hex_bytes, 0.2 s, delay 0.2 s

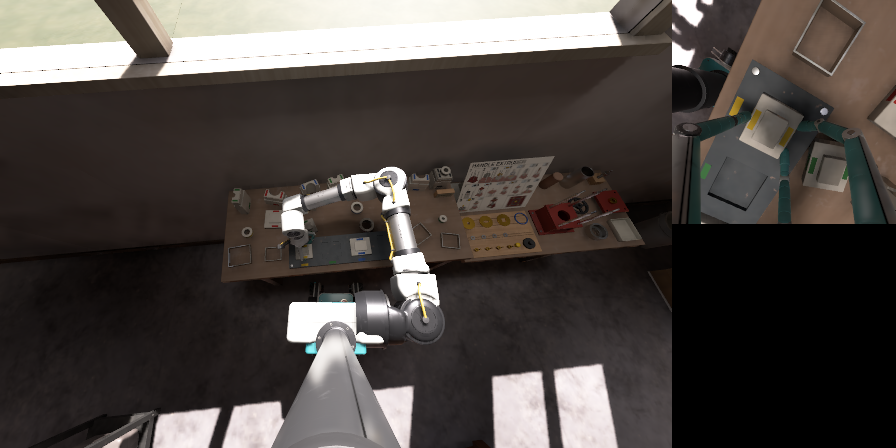R -153 1030 281, 0 100 0, -9 0 100, 64, tips 0 -61 199, 24 14 199, -23 14 199. Base. Camera 1060, 0 93 36, 100 0 0

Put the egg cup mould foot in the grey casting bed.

8008008008008008004EA8007A980587D8527EF7738527EB800800800
